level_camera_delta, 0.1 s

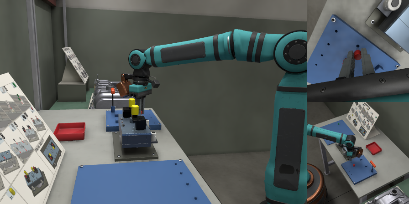R -47 285 1007, 0 100 0, -49 0 -87, 16. Camera 1241, 1 23 97, 100 -3 0

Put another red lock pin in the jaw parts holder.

R500506500500500500484
